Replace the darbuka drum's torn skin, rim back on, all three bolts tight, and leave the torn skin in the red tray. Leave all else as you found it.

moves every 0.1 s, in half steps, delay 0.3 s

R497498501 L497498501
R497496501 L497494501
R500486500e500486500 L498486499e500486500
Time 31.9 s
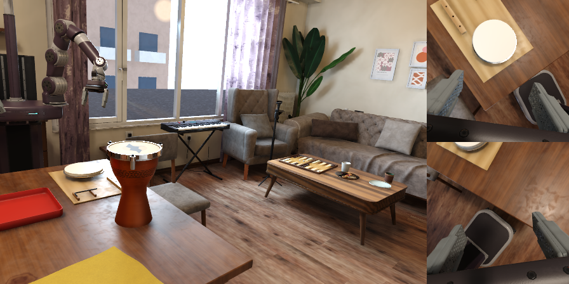C514 R254574594543590504485511402094e205467626 L350561640498590457400501507094e299467680

R500472500e501472498 L500472500e503472499
R498460499e501460498 L499460502e502460501
R497452501e498456504 L499450502e496456503
R497444501e493452508 L497442501e492454502
R499450502e497456505 L497450501e497456501
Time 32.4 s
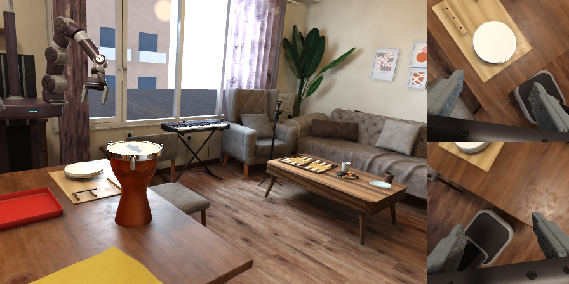C514 R254569593543590504485511402094e204462626 L350556640498590457400501507094e298462680

R499456502e500456500 L498456499e500458500
R499458502e501458498 L498458499e501458498
R498456499e500458500 L500456500e500456500
R498456499e501458498 L499458502e502458501
R497458501e501458498 L497458501e500458500
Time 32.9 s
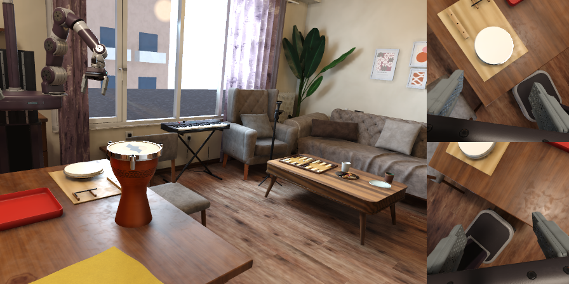C514 R254556594543590504485511402094e204450627 L350543640498590457400501507094e297450681

R499458502e500458500 L497456501e500458500
R500456500e500458500 L497456501e500458500
R498456499e500458500 L498456499e500458500
R497458501e501458498 L500456500e500458500
R497462501e502460496 L499462502e503460499
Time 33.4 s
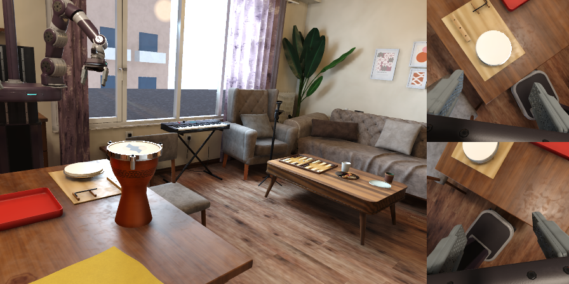C514 R254545594543590504485511402094e204439627 L350532640498590457400501507094e298439681

R499470502e507464492 L497472501e508462498
R500484500e505476491 L497484501e508474498
R498494499
hold
hold
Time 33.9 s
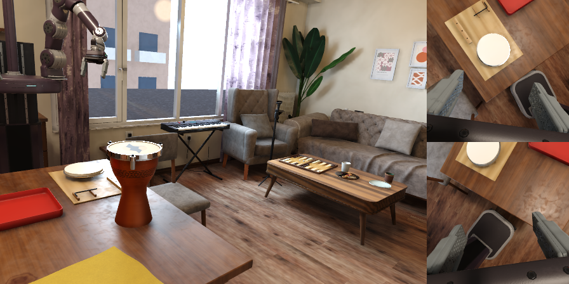C514 R254537594543590504485511402094e205429626 L350523640498590457400501507094e299429680

hold
R497498501500500500460 L499498502501502498460
R495502497499502502460 L505502507501506494460
R491508491495506504460 L512510516503514486460
R484518480492510510463 L523520533509528475462
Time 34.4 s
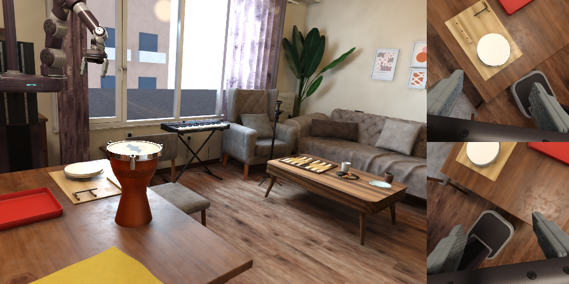C514 R254537593543590504485511402082e205429626 L350523640498590457400501507086e299429680

R477524471491514513500 L533528548515542465500
R471530461486518517500 L543536563522556455500
R469534453480522519500 L546540574530566450500
R469532449478522515500 L543540579535570453500
R471526445474522513500 L541536582539572455500
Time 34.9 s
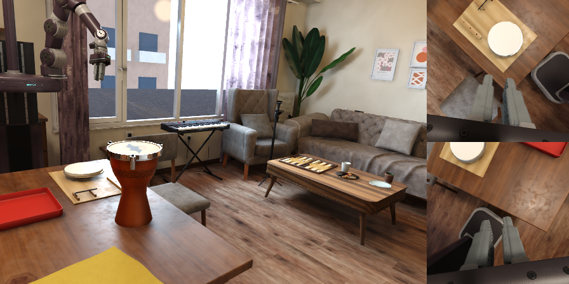C514 R249542587534594493474502403017e207430623 L358530650510593465411524538018e301430681

R474520444473522508500 L537532582541574459500
R481514448471520502500 L531528581545574463500
R487508454470518497500 L526524581547574469500
R494502460468516492500e492532518 L521520578549574473500
R506496469469512485500 L516518578551574473500
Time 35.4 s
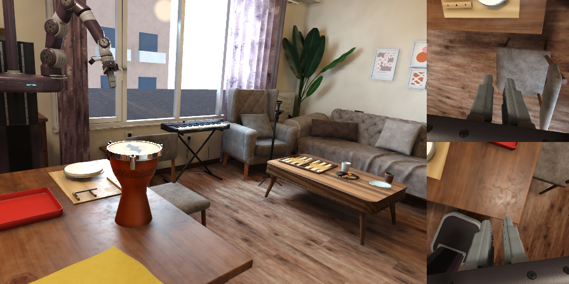C514 R243549573522592468457479412017e210435619 L369539670529594484467526591018e306433684

R519490478473508478500e504512500 L513516571551572478500e511506513
R520488488482506479500e508504493 L509510558543558485500
R519492499488502480500e504500497 L503508545535544490500e529490509
R517494502491500484500e503506499 L500508541532536492500e519492506
R518490505492500482500e503504499 L499508543534538492500
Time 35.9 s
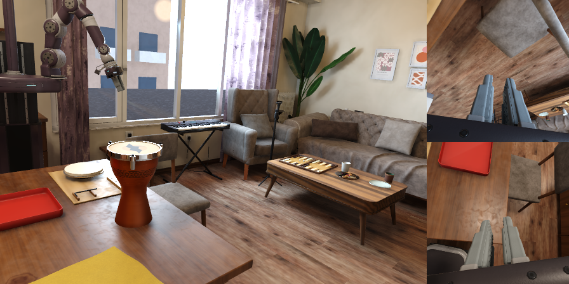C514 R246548566529578445445467424017e210440621 L374544688544590500531485594018e308435687

R522486510493500476500e503506499 L496508548542550491500
R526482515494498469500e506504497 L495502554553562491500e505502507
R528484520496496470500e509502491 L494502556561568493500e503510515
R523486520498496474500e512502491 L492500552562568495500e500510516
R517490514499498481500e510502490 L488498546565568497500e498510515
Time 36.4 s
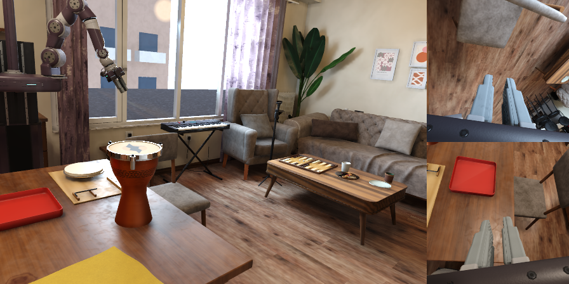C514 R252545568543567440438473426017e211441621 L374546700553584510564453561018e312435690

R510492508498498487500e510502490 L486494542567566498500e497508514
R503498504 L483494539569564499500
L483492534568562501500
L481490531570560502500
L478488527571556505500
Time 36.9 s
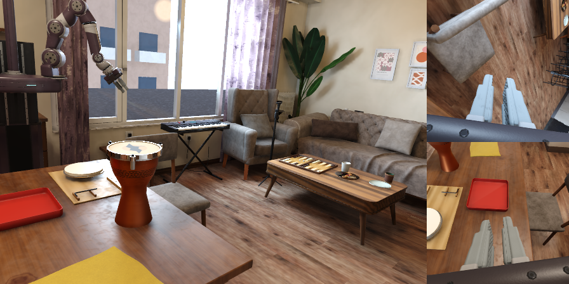C514 R256543572554559440436481425017e213442619 L372545712565574521576438480018e311438694

L479488521564548504500
L482490515555540503500
L487492511540528502500
L492494507526518503500
L496496503512508502500
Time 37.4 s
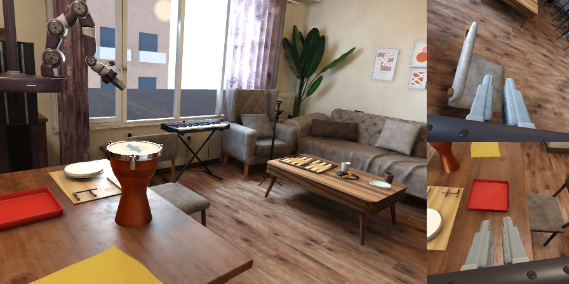C514 R256543572554559440437481425017e213442619 L367543718574561527553472420018e312440698

hold
Le465510490
hold
R498498499501500498500
hold
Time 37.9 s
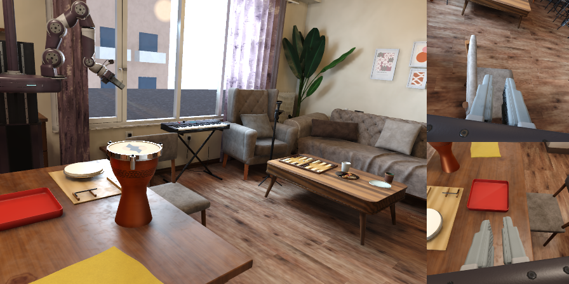C514 R256543572554559440437481425017e213442619 L366543719576559528546482413018e311440699

Le472508493
Le472508493
Re501500498 Le479506493
hold
hold
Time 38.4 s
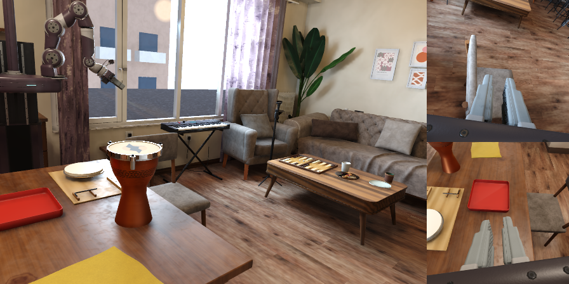C514 R256543572554559440436482425017e213442619 L366543719576559528546482413018e309441698

L498498499
hold
hold
L496498500
hold
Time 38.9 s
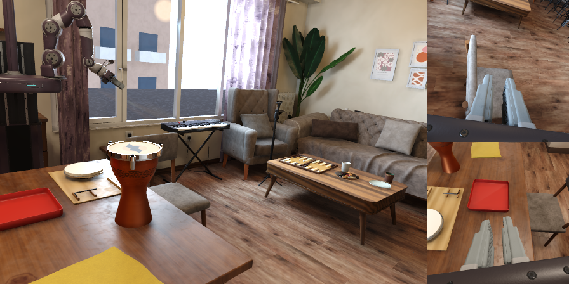C514 R256543572554559440436482425017e213442619 L366543719575559528546482413018e307441697

hold
hold
B499502500
B495508502
B490516504
B484524505
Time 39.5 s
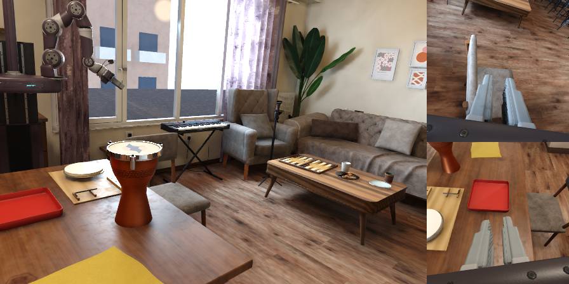C514 R256543572555559440436482425017e213442619 L365542719575559528546482413018e307441697

L504502509 B479532507
B474539509
B470545510
B467550511
B465554512
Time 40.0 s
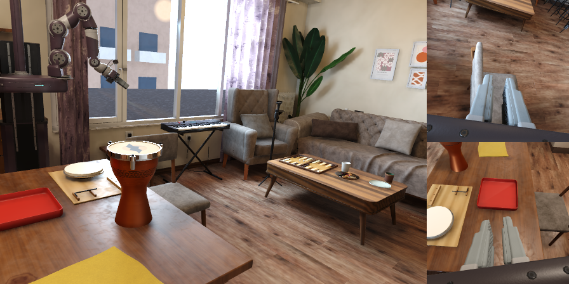C514 R265543587556559441438482423017e221442634 L371542737575559530548482414018e313441714

B462557513
B461559514
B462558513
B462558513
B463556513
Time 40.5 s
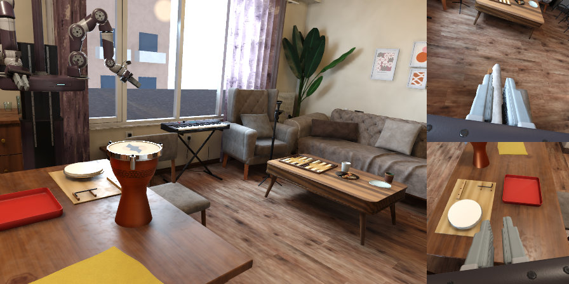C514 R282543621558559444442482421017e236442665 L382542775573559533552482417018e325441750

B467551512
B470546510
B474540509
B478533507
B483526506
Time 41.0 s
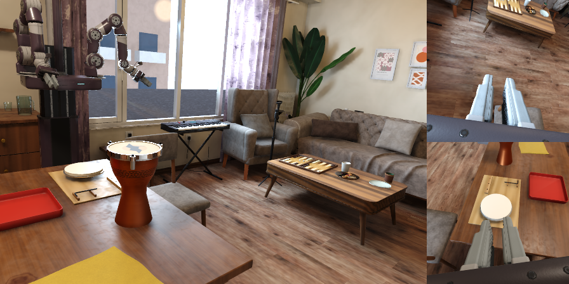C514 R298543655561558446445482418017e250442697 L390543814572559536556482419018e334441785

B488518504
B494509502
B498504500
B500506500
B501513500
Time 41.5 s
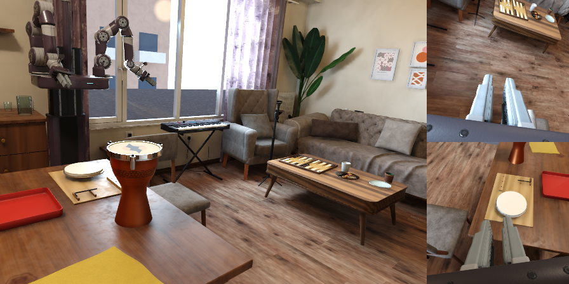C514 R304542670562558447447482417017e255442710 L393543831571559538557482420018e338441800

B501520500
B500527500
B500533501
B500539501
B500545500
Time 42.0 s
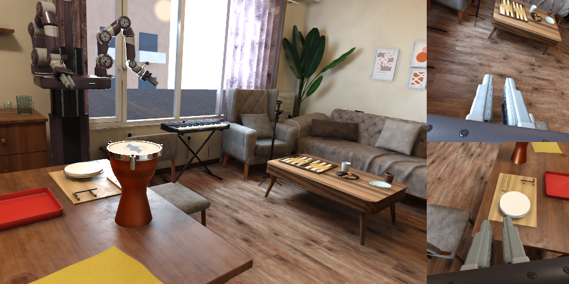C514 R310543674562559448447482417017e261442716 L399542834571559538557482420018e344441806

B500550500
B500554500
B500559500
B500562501
B500566501
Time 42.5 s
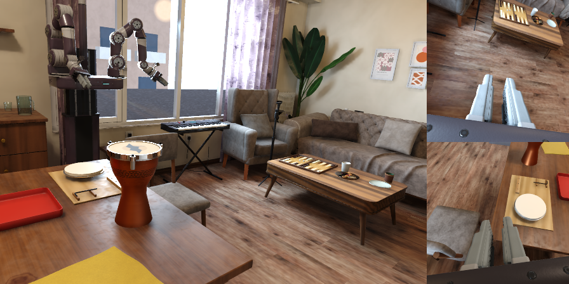C514 R329543690562558448447482417017e280442732 L418542851571559538557482420018e363441822

B500568501
B500570500
B500570500
B500572500
B500571501
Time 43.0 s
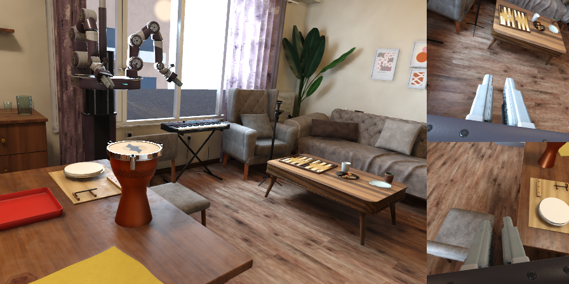C514 R356543713562559448447482417017e307442754 L444542874571559538558482420018e389441844

B500569501
B500567501
B500566500
B500563500
B500560500
